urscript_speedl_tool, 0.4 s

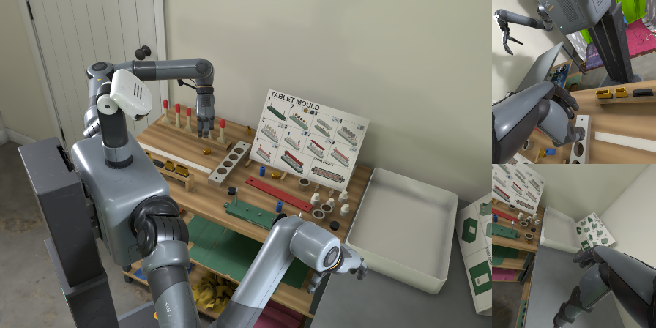R 253 824 580, 0 100 0, 84 0 55, 96, tips 17 -13 122, 29 106 123, 6 107 125, -18 107 121. L -102 958 1301, 0 100 3, -16 -3 99, 34, tips 17 -21 123, 26 -72 125, 6 -72 125, -13 -40 66. Base. Camera 1161, 4 65 76, 100 -7 0

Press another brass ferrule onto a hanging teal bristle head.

speedl(in_tool([0.000, 0.000, 0.000, 0.00, 0.00, 0.00]), a=5) # right
rq_move(0) # right
set_thumb([0.000, 0.000, 0.000]) # right
set_index([0.000, 0.000, 0.000]) # right
set_middle([0.000, 0.000, 0.000]) # right
set_ring([0.000, 0.000, 0.000]) # right
speedl(in_tool([-0.157, 0.140, 0.031, -0.12, -0.09, -1.10]), a=5) # left
rq_move(163) # left
set_thumb([0.000, 0.000, 0.000]) # left
set_index([0.000, 0.000, 0.000]) # left
set_middle([0.000, 0.000, 0.000]) # left
set_ring([0.000, 0.000, 0.000]) # left
set_base([0.000, 0.000, 0.000])
